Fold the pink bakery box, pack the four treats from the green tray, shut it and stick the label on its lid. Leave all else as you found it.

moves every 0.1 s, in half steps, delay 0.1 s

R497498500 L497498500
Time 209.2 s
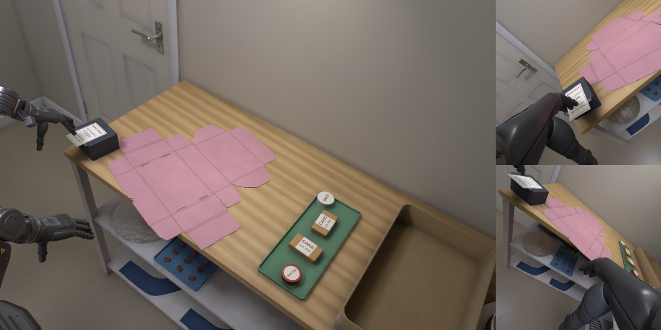C545 R395729398500600500566500576096t515488623i521606624m504606625r487607622l472604602e375707305 L357728497500600500435500424096t515512623i521394624m504394625r487393622l472396602e272706508

R496494499 L496494499
R497484498e500488497 L497484498e504500498
R495472496501500498500e498474496 L495470496501500498500e507496495
R495462496e496458492 L494458495e505486491
R492456497501500498500e493444492 L492454497501500498500e501476488
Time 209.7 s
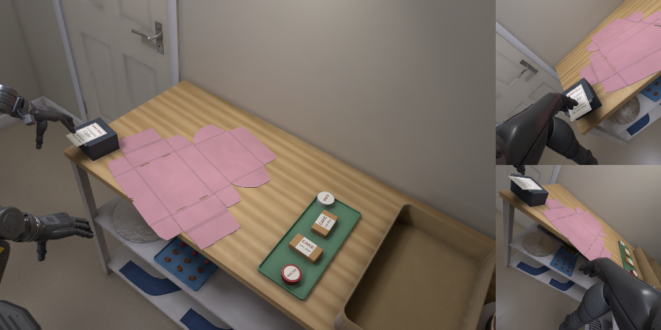C545 R395726398500600500566500576096t515488623i521606624m504606625r487607622l472604602e374703305 L357724497500600500435500424096t515512623i521394624m504394625r487393622l472396602e273705507

R496448499e491432493 L496446499e502466484
R496440499e489426494 L497440500e502462481
R497440500e488426496 L498440499e503460480
R498444499e489432494 L497446500e501462483
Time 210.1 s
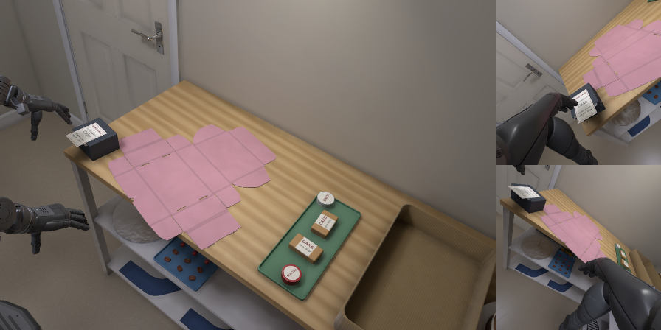C545 R394715398500600501566499576096t515488623i521606624m504606625r487607622l472604602e372689303 L357713496501600501435501424096t515512623i521394624m504394625r487393622l472396602e273697503

R497452500e491438495 L497454500e500464484
R497456500e494442495 L497458500e497464485
R497454500e494440495 L497456500e498460483
R497452500e494438495 L497452500e498460483
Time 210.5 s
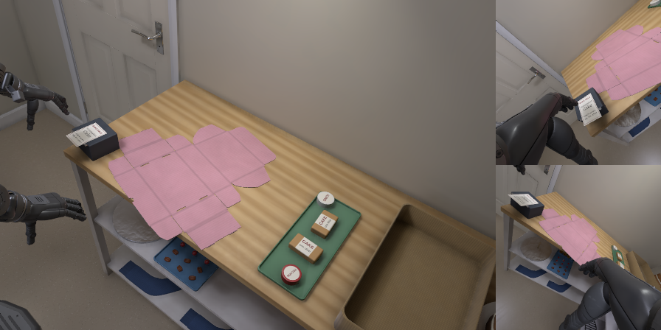C545 R394706398500600501565499576096t515488623i521606624m504606625r487607622l472604602e370677303 L357704496500600501435501424096t515512623i521394624m504394625r487393622l472396602e272690500

R497452500e492438497 L497454500e498460483
R499452502e492440497 L499454502e500460484
R499456502e492444497 L499458502e500462484
R497456500e494446498 L499456502e501464486
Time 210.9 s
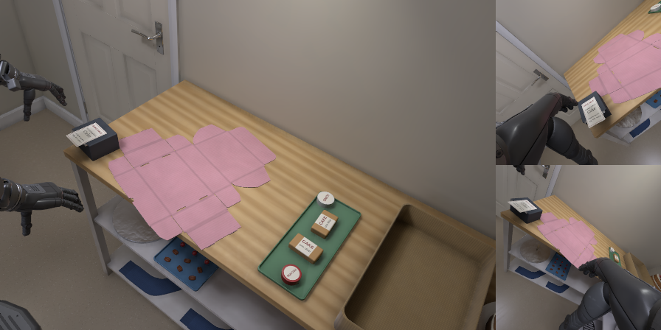C545 R394697398500600501566499576096t515488623i521606624m504606625r487607622l472604602e369664302 L357695496501600501435501424096t515512623i521394624m504394625r487393622l472396602e272682497

R497458500e495448496 L497456500e500464487
R497456500e495448496 L496458499e500464487
R497456500e496446499 L497456500e500462487
R497452500e496444499 L497456500e501460486
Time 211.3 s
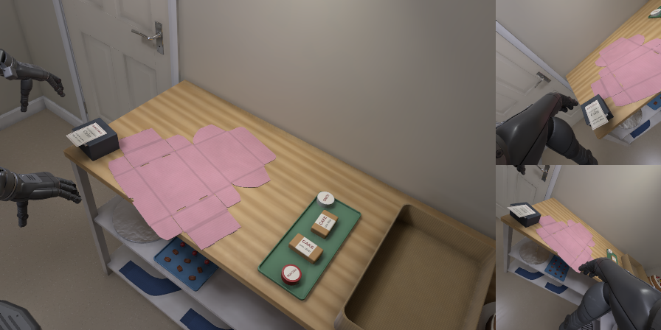C545 R394689398500600501566499576096t515488623i521606624m504606625r487607622l472604602e368654302 L357687496500600501435501424096t515512623i521394624m504394625r487393622l472396602e272675495

R499452502e496442499 L499454502e501460486
R499452502e497444500 L497454500e503460487
R499452502e497444500 L499452502e505460487
R499448502500500500500e497444500 L499450502e505460487
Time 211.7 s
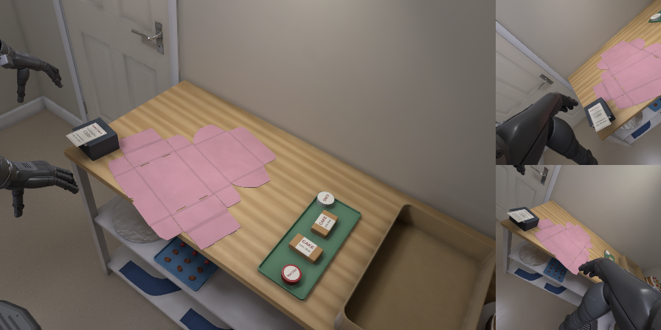C545 R394680398500600501566499576096t515488623i521606624m504606625r487607622l472604602e367642302 L357679496500600501435501424096t515512623i521394624m504394625r487393622l472396602e272667492

R497452500e497446500 L499456502e504462488
R496454502e499448502 L497454500e506464489
R498456503e500450500 L498456503499500502500e506466489
R499460502500500500500e502452501 L497460500e507470491
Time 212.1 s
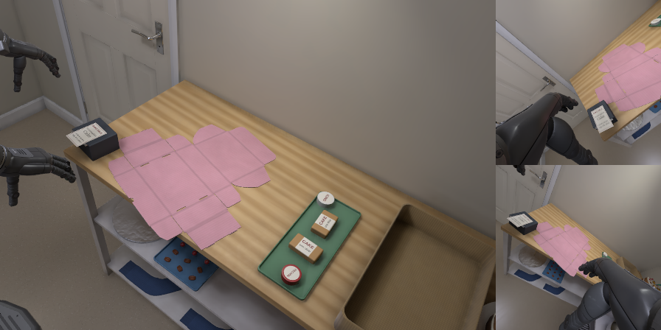C545 R394671398500600500566500576096t515488623i521606624m504606625r487607622l472604602e366631302 L357669497500600501435501424096t515512623i521394624m504394625r487393622l472396602e273660490

R499468502e503460500 L499472502e505478494
R497478500e503474500 L499480502e507492495
R497490500 Le505504497
hold
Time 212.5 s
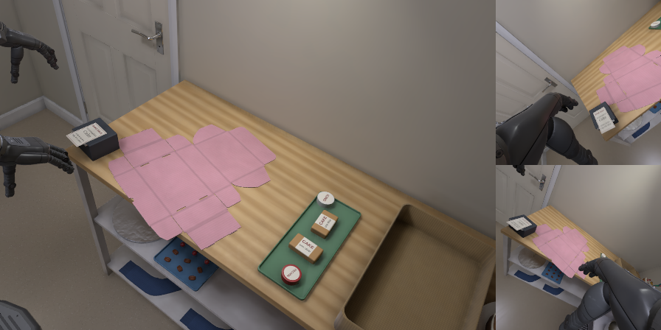C545 R395666398500600500566500576096t515488623i521606624m504606625r487607622l472604602e367626302 L358665497500600500434500424096t515512623i521394624m504394625r487393622l472396602e274657489

hold
R496494499500500500500
hold
hold
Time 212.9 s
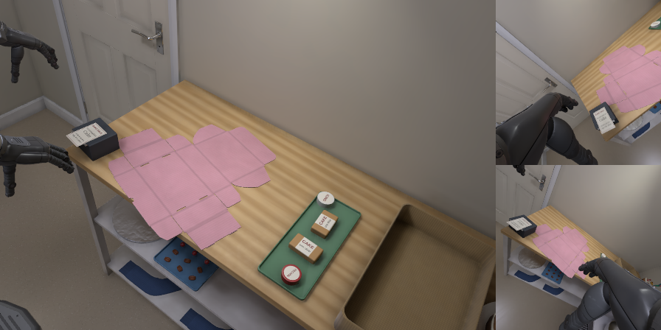C545 R395666398500600500566500576096t515488623i521606624m504606625r487607622l472604602e367626302 L358665497500600500435500424096t515512623i521394624m504394625r487393622l472396602e275658489

B501499500
B504494501
B510486503
B516477505
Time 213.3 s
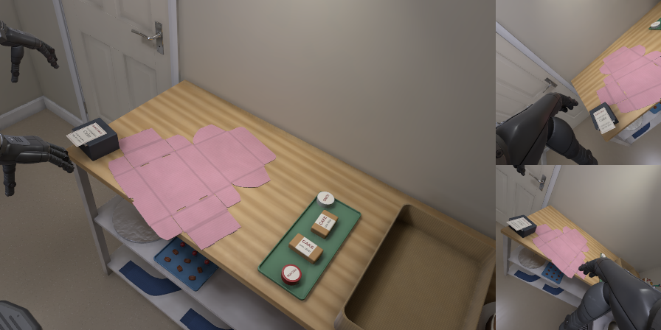C545 R396665399500600500565500576096t515488623i521606624m504606625r487607622l472604602e370626302 L359664497500600500435500424096t515512623i521394624m504394625r487393622l472396602e277657488

B522469506
B527462507
B530457509
B534452510
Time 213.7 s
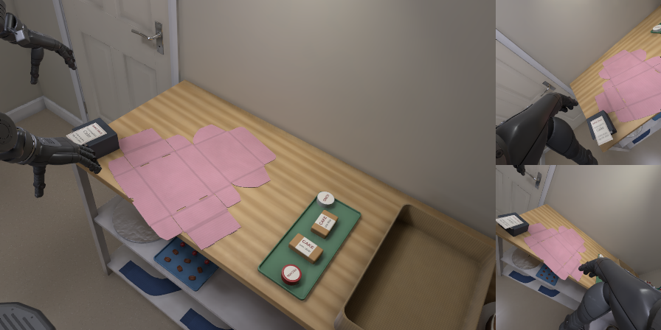C545 R415666399500600500564500577096t515488623i521606624m504606625r487607622l472604602e390626302 L376665497500600500436500423096t515512623i521394624m504394625r487393622l472396602e293657487

R499498502 B537448511
B540445511
B541443511
B541442511
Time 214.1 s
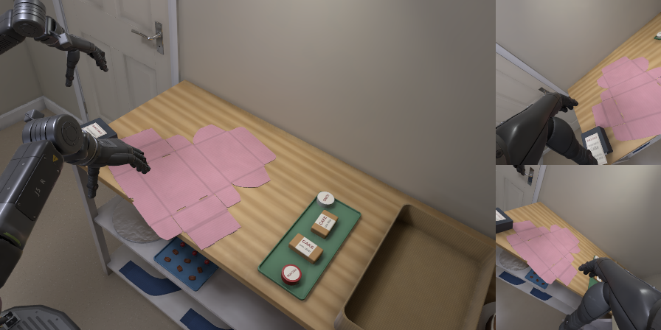C545 R443666402500600500561500579096t515488623i521606624m504606625r487607622l472604602e421626304 L400665498500600500439500421096t515512623i521394624m504394625r487393622l472396602e318657485

B541442512
B539445512
B537448511
B535451510
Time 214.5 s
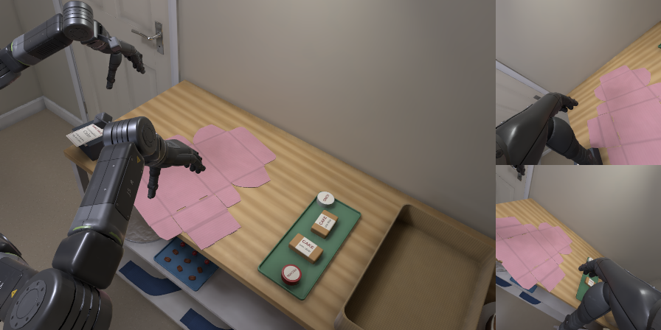C545 R472666405500600500558500581096t515488623i521606624m504606625r487607622l472604602e452626307 L426665500499600500442500419096t515512623i521394624m504394625r487393622l472396602e343657484

B531456509
B527461507
B522468506
B517476505
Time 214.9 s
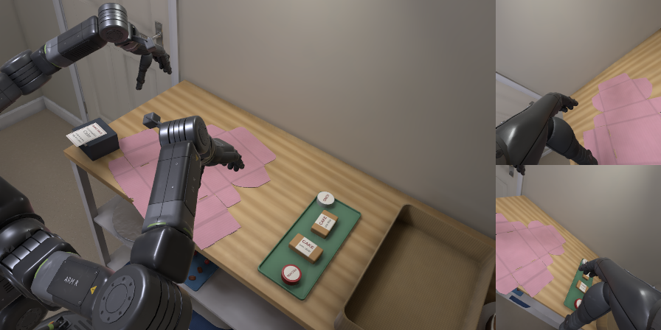C545 R492666408500600500557500582096t515488623i521606624m504606625r487607622l472604602e474626309 L444665501499600500443500417096t515512623i521394624m504394625r487393622l472396602e361658484

B512483504
B506492502
hold
hold
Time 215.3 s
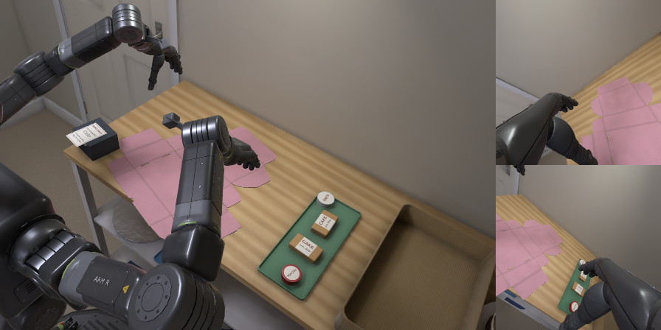C545 R496666409500600500556500583096t515488623i521606624m504606625r487607622l472604602e480625310 L448665502500600500444500417096t515512623i521394624m504394625r487393622l472396602e365658484

hold
hold
hold
hold
